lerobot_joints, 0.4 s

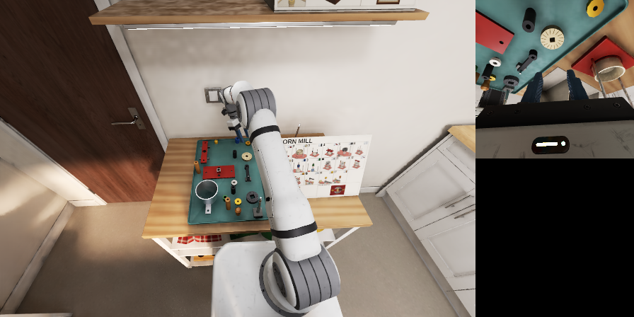R joints -13 58 62 -16 83 -30, 674 85 1010, -30 -35 -89, 75 -66 1, 40. Torso joints 610. Base. Head -2 50. Camera 2 147 1638, 65 -2 -76, -4 -100 0
{"j1.pos": -13.4, "j2.pos": 58.1, "j3.pos": 61.8, "j4.pos": -15.6, "j5.pos": 83.2, "j6.pos": -29.9, "grip.pos": 36, "t1.pos": 610.1, "forward.pos": 0.0, "left.pos": 0.0, "turn_left.pos": 0.0, "pan.pos": -2.1, "tilt.pos": 49.7}

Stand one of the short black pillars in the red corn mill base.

{"j1.pos": -19.7, "j2.pos": 63.0, "j3.pos": 61.1, "j4.pos": -22.7, "j5.pos": 81.1, "j6.pos": -35.5, "grip.pos": 36, "t1.pos": 610.1, "forward.pos": 0.0, "left.pos": 0.0, "turn_left.pos": 0.0, "pan.pos": -2.2, "tilt.pos": 49.7}
